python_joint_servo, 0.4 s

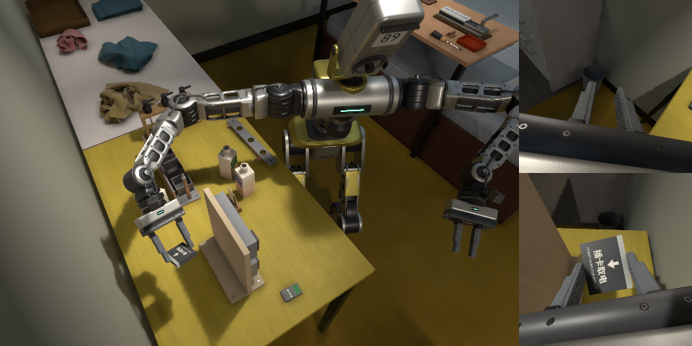R joints 97 90 -93 75 -46 57 -70, 494 -525 206, 72 42 -56, 60 -78 18, 57. L joints 118 64 -128 120 20 -26 83, 549 203 199, 85 -37 -37, -40 -92 0, 28. Torso joints 328. Base. Camera 876 -347 995, -61 5 -79, 8 100 0
right.servo_j([1.690, 1.565, -1.621, 1.307, -0.807, 0.990, -1.227])
right.gripper.move(0.057)
left.servo_j([2.058, 1.121, -2.234, 2.093, 0.353, -0.462, 1.449])
left.gripper.move(0.028)
torso.move(0.328)
base.move(0.000, 0.000, 0.000)

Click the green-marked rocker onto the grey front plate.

right.servo_j([1.688, 1.570, -1.620, 1.311, -0.812, 0.985, -1.221])
right.gripper.move(0.047)
left.servo_j([2.056, 1.119, -2.231, 2.094, 0.352, -0.465, 1.451])
base.move(0.000, 0.000, -0.209)
